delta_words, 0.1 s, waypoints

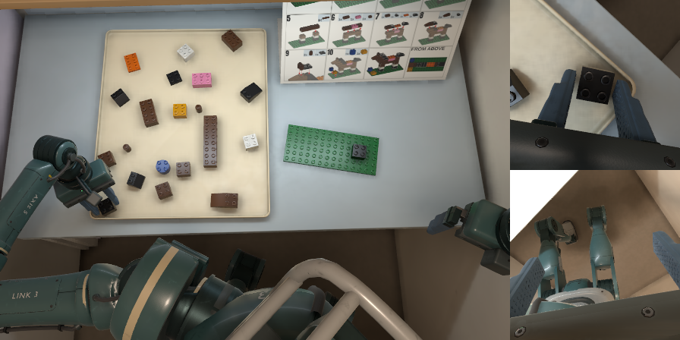R 318 651 69, 0 100 0, 89 0 -45, 110. L -347 998 198, 17 94 -29, -87 0 -48, 39. Base. Camera 1028, 0 96 27, 100 0 0

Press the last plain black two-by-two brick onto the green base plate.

R right 0 L down 3 ccw 1 B500500501
